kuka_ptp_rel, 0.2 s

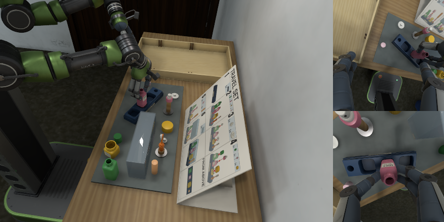R joints -37 16 74 20 -58 144, 493 120 103, -1 -5 -100, -40 -91 5, 28, tips 0 -23 145, 12 23 147, -12 22 146. L joints 34 -15 119 57 -99 74, 421 286 204, 41 -11 -91, 21 -95 21, 126, tips 0 75 145, 12 -74 147, -12 -74 147. Torso joints 759. Base. Camera 653 -553 713, -5 69 -72, 99 13 5

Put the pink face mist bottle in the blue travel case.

R: PTP_REL {A1 0.05, A2 0.16, A3 -1.01, A4 0.22, A5 0.79, A6 -0.41}
R: GRIP(13.4)
